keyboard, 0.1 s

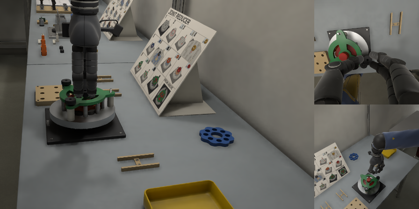R -150 306 756, 0 100 1, 16 1 -99, 15, tips 0 -20 176, 15 17 178, -15 19 178. Base. Camera 450, 3 41 91, 100 -8 0

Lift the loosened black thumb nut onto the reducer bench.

> a8 f1 s18 e10 x15
